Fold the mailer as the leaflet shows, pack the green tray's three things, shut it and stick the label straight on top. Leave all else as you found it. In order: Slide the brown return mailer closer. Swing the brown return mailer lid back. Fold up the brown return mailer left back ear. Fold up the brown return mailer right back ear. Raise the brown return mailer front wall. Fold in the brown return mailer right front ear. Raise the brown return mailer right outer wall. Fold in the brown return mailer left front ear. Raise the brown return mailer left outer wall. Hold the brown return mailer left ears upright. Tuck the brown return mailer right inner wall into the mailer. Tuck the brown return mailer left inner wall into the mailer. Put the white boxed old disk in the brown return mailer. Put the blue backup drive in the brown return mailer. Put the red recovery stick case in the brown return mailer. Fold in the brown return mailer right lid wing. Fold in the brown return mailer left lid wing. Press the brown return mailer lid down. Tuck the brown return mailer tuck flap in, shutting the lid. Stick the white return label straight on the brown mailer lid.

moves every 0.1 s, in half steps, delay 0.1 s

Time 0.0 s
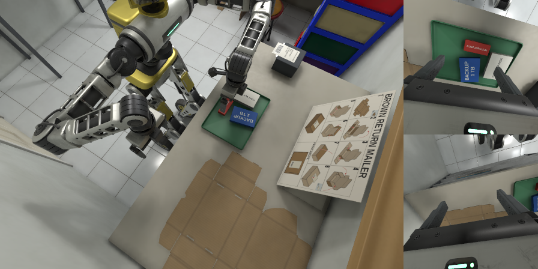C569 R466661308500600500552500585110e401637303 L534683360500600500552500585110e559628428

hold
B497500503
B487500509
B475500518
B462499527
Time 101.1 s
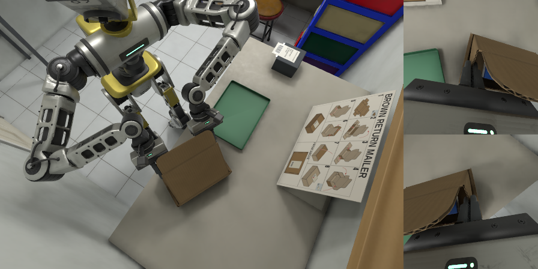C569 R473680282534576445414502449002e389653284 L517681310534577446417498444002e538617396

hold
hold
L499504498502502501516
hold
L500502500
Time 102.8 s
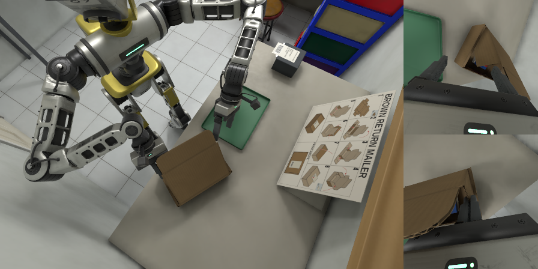C569 R473680282534577446414502449002e389652284 L524675321484582445450445433098e550626420

L500500485496484563500
L500498485497484562500
L500496485497484562500
L500496485497484562500
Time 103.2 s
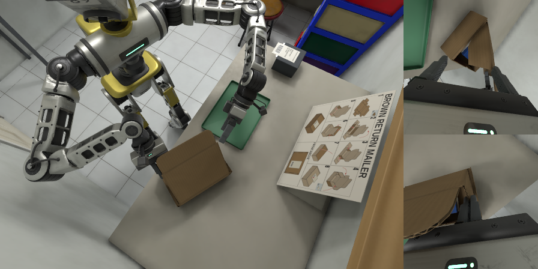C569 R473680282534577446414502449002e389652284 L524675318456566439489429431098e551637423

L502496486497484562500
L502496486495486559500
L499498483494486555500
L488504476496490541500
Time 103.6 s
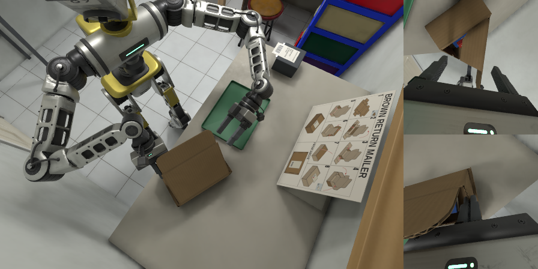C569 R473680282534577446414502449002e389652284 L525674315439541432528431434098e551649424

L477512466498496520500
L468516461501500504494
L466518461
L474514469500500500482
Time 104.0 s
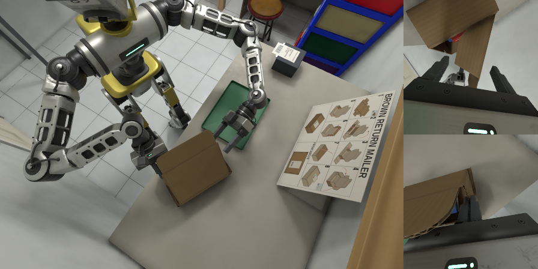C569 R473680282534577446414502449002e389652284 L519676308436532430539435435092e549655419

hold
hold
hold
L501500498501500498485
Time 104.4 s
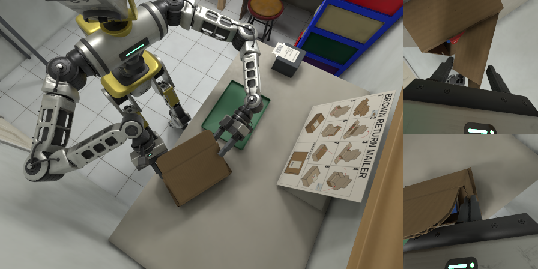C569 R473680282534577446414502449002e389652284 L517677305436531429540435435074e548656416

hold
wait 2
L498498499500500500494
hold
hold
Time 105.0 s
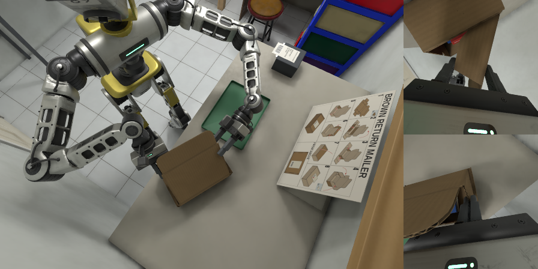C569 R473680282533577446414502449002e389652284 L517678305437532429539435435063e548656415

L500500500
hold
R500500500500500500500
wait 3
R500500500500500500518
hold
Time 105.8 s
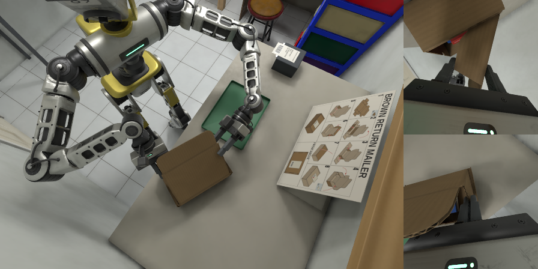C569 R473680282533577446414502449002e389652284 L517677305437532430539435435063e548656416

hold
L498500499498500499500
R497496503
R489480516502500501500
